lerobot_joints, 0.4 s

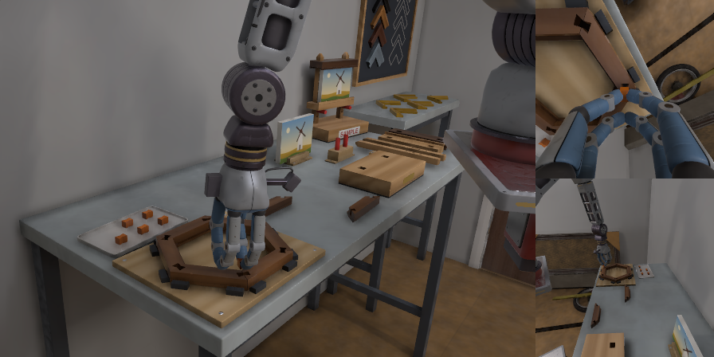R joints -24 48 117 3 10 -98, 645 207 885, 7 4 -100, -50 86 0, 3, tips 18 -9 147, 18 10 147, -18 5 146, -18 -6 145. Torso joints 553. Base. Camera 527 835 1252, 11 -93 -35, -99 -13 5
{"j1.pos": -24.2, "j2.pos": 48.0, "j3.pos": 116.9, "j4.pos": 2.5, "j5.pos": 10.3, "j6.pos": -98.5, "grip.pos": 2, "thumb_x.pos": 18.4, "thumb_y.pos": -9.1, "thumb_z.pos": 146.7, "index_x.pos": 18.4, "index_y.pos": 9.6, "index_z.pos": 146.9, "middle_x.pos": -18.4, "middle_y.pos": 5.3, "middle_z.pos": 145.8, "ring_x.pos": -18.4, "ring_y.pos": -6.0, "ring_z.pos": 145.5, "t1.pos": 553.3, "forward.pos": 0.0, "left.pos": 0.0, "turn_left.pos": 0.0}

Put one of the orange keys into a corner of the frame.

{"j1.pos": -24.2, "j2.pos": 48.5, "j3.pos": 116.8, "j4.pos": 2.4, "j5.pos": 9.9, "j6.pos": -98.1, "grip.pos": 0, "thumb_x.pos": 18.4, "thumb_y.pos": 0.6, "thumb_z.pos": 142.6, "index_x.pos": 18.4, "index_y.pos": -5.2, "index_z.pos": 140.6, "middle_x.pos": -18.4, "middle_y.pos": -6.3, "middle_z.pos": 140.2, "ring_x.pos": -18.4, "ring_y.pos": 5.0, "ring_z.pos": 140.0, "t1.pos": 553.3, "forward.pos": 0.0, "left.pos": 0.0, "turn_left.pos": 0.0}
